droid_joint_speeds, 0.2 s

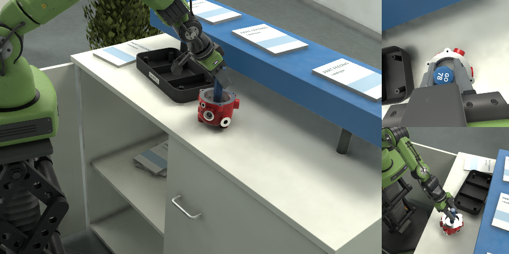R joints 10 49 -4 91 -13 6 -12, 603 -74 1036, 58 5 -81, 9 -100 0, 32. Torso joints 328. Camera -55 -1158 1663, 39 75 -53, 90 -43 6

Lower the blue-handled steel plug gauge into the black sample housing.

[0.00, -0.22, 0.00, -0.03, -0.01, 0.24, 0.04, 1.00, 0.000]
